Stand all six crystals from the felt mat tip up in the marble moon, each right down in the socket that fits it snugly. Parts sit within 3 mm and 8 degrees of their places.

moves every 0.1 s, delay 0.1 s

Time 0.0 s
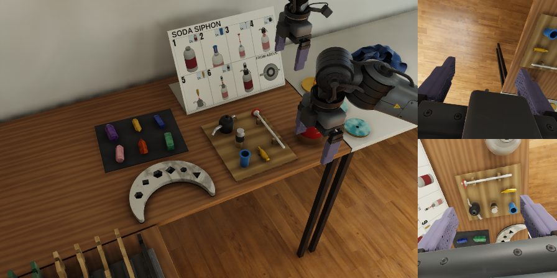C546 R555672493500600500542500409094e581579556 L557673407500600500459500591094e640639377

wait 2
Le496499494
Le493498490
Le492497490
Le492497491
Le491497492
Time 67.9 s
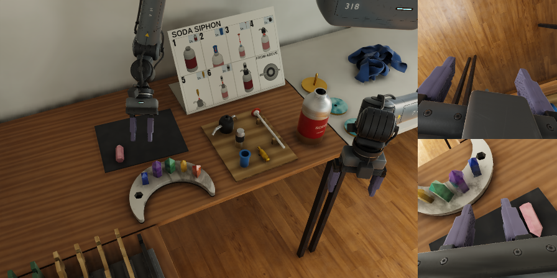C546 R441729465499569428400497498041e465610522 L589713405496599489401497512094e657685463

R462511508508490499500
R474514506508491500500
R487513503505494500500
R496509500
R500506500
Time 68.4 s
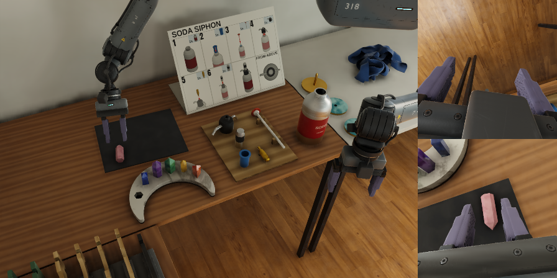C546 R423735469512578438402500481041e466622519 L589713405496599489401497512094e657685463

hold
hold
hold
R501508500
R501517500
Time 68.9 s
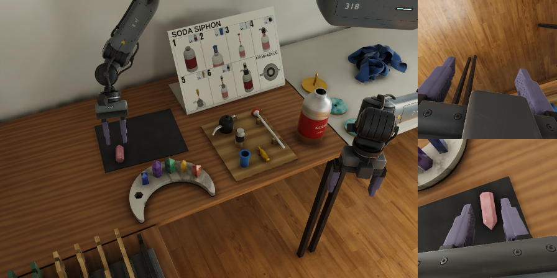C546 R423737469511578438402500482041e466624519 L589713405496599489401497512094e657685463

R502520500
R501518500
R500514500500501500500
R500510500
R500505500e502508496
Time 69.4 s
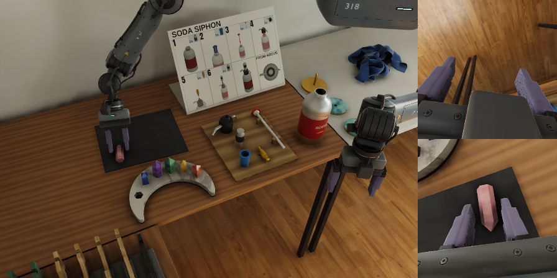C546 R424746469511578438402500482041e469634517 L589713405496599489401497512094e657685463

hold
hold
R500500500500500500471
hold
hold
hold
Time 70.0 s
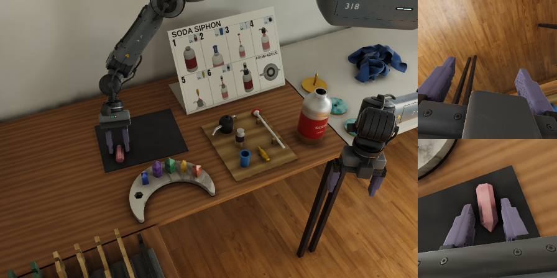C546 R424747469511578438402500482041e469635516 L589713405496599489401497512094e657685463

hold
hold
hold
hold
R500494500
R500488500500499501500
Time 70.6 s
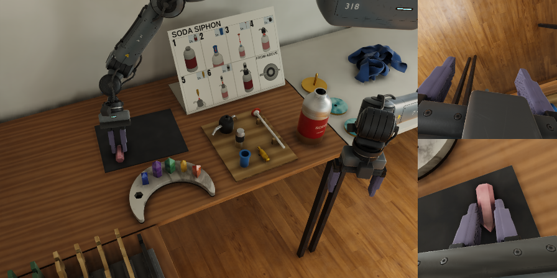C546 R424746469511578438402500482025e468634517 L589713405496599489401497512094e657685463

R497484498503498508500
R498483496507496515500
R502481491511494520500
R507480485514492522500
R512481478516490522500
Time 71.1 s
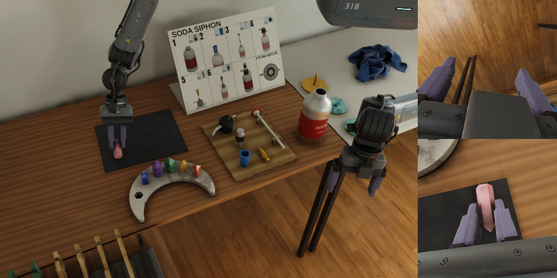C546 R424736464491587451407475472025e465611521 L589713405496599489401497512094e657685463

R514483473517490521500
R516485468518490521500
R517487465519490520500
R518490463521491518500
R518492462522491517500
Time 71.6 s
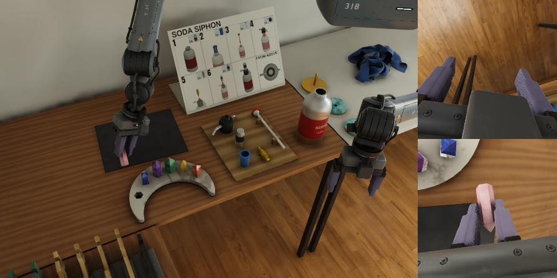C546 R432728449466591475427457446025e465609519 L589713405496599489401497512094e657685463

R518494463522491517500
R518496464523492516500
R517499467524492514500
R515502471524493512500
R511503480520495509500
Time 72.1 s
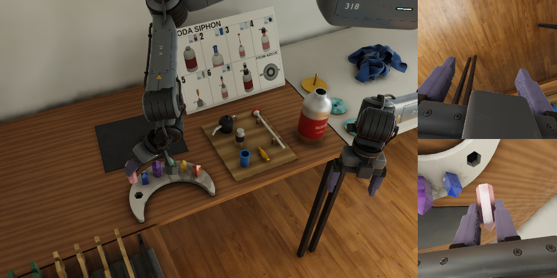C546 R442725429440579508453472416025e472635487 L589713405496599489401497512094e657685463

R507504490514497506500
R506506495512498505500e518504464
R506505495512498504500e519492458
R504503493512498504500e523489456
R501504496514498505500e529493456
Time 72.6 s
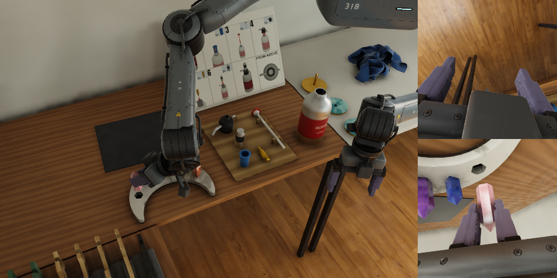C546 R445727424432569523460491409025e484636465 L589713405496599489401497512094e657684463

R499504498513498505500e528500466
R499505499e517504482
R500505500
R500503501
hold
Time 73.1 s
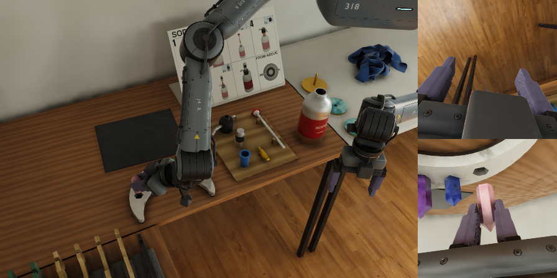C546 R445729424428563529462499408025e492636456 L589713405496599489401497512094e657685463

hold
hold
R499507501
R499514501501500500500
R500513501
R501509499
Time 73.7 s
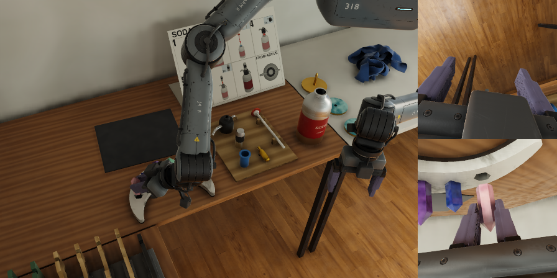C546 R445734424428563530462500408025e494640455 L589713405496599489401497512094e657685463

R500506500
R500506500
R501507501
R502507501500500499500
hold
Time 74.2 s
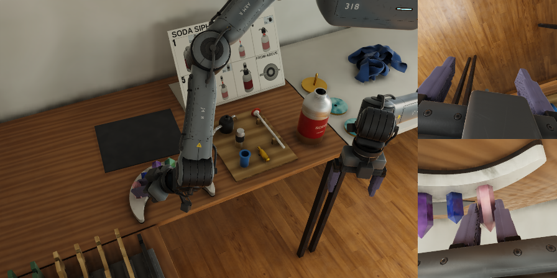C546 R445737424428562530462500408025e496642454 L589713405496599489401497512094e657685463

hold
hold
R504509502499500498500
R504513503
R505515503
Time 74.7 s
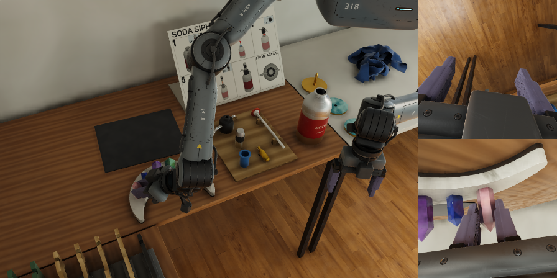C546 R445738424428563530462500408025e496642454 L589713404496599489401497512094e657685463

R505516503500500497500
R505515503500500496500
R506513504
R506513504499500496500
hold
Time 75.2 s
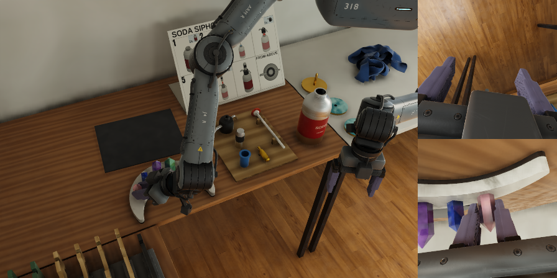C546 R445740424428563530461500408025e498644454 L588713404496599489401497512094e657685463

hold
R503507502500500498500
R501502500500500499510
R500501500500500500506
hold
hold
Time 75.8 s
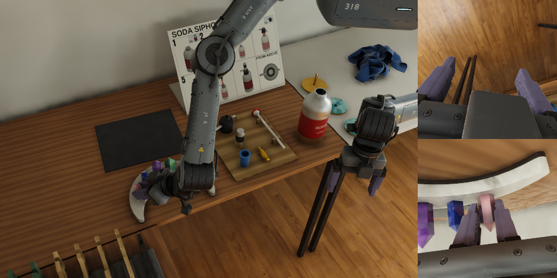C546 R445740424428562530461500408025e499644454 L589713405496599489401497512094e657685463

hold
hold
hold
hold
R503497498
R507493497
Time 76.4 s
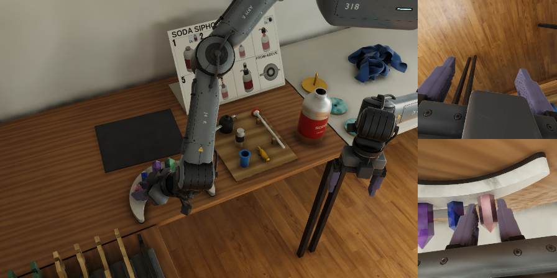C546 R445740424428562530461500408031e498644454 L589713405496599489401497512094e657685463

R510491496
R512488495
R513478494e495482496
R511469494e496466489
R507468496e499461485
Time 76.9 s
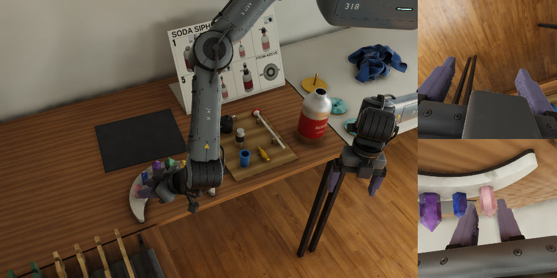C546 R450733422428563530462500408031e497639452 L589713405496599489401497512094e657685463

R504473499e499466490
R502486501e500482495
R500496501
hold
hold
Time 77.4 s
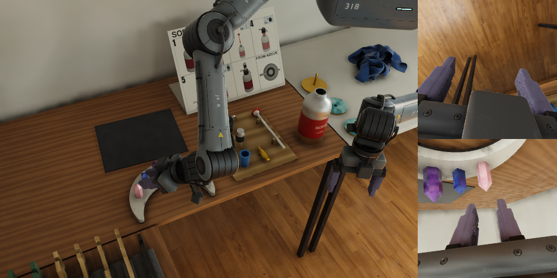C546 R452722421428563530461500408031e496625448 L589713405496599489401497512094e657685463

hold
hold
hold
hold
hold
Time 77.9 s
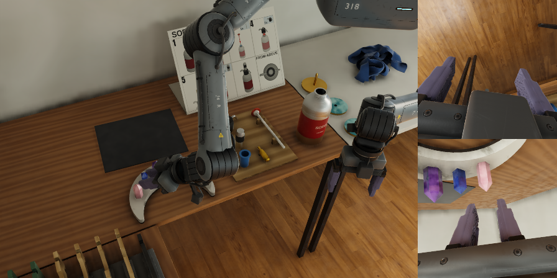C546 R453722421428563530461500408031e496625448 L589713405496599489401497512094e657685463

hold
hold
hold
hold
hold
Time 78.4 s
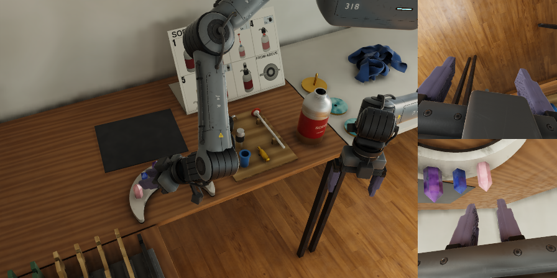C546 R453722421428563530461500408031e496625448 L589713405496599489401497512094e657685463

done
